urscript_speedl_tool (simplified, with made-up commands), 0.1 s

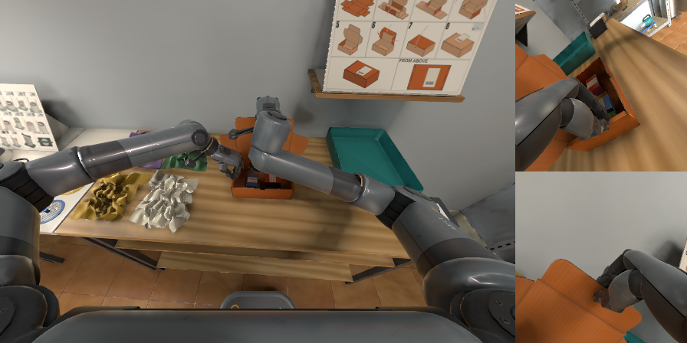R 18 328 497, 2 83 55, 2 -55 83, 0, tips 16 40 123, 24 53 125, 6 53 125, -13 54 122. L -93 509 407, 1 100 1, -100 1 -5, 0, tips 17 -40 123, 24 -51 125, 6 -49 124, -13 -52 121. Base. Head 0 50. Camera 1398, 0 77 64, 100 0 0

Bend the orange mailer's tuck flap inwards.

right: speedl(in_tool([0.000, -0.031, 0.034, -1.02, -0.01, 0.03]), a=5)
right: rq_move(255)
right: set_thumb([0.000, 0.000, 0.000])
right: set_index([0.000, 0.000, 0.000])
right: set_middle([0.000, 0.000, 0.000])
right: set_ring([0.000, 0.000, 0.000])
left: speedl(in_tool([0.000, 0.000, 0.000, 0.00, 0.00, 0.00]), a=5)
left: rq_move(254)
left: set_thumb([0.000, 0.000, 0.000])
left: set_index([0.000, 0.000, 0.000])
left: set_middle([0.000, 0.000, 0.000])
left: set_ring([0.000, 0.000, 0.000])
set_base([0.000, 0.000, 0.00])
set_head([0.00, 0.00])
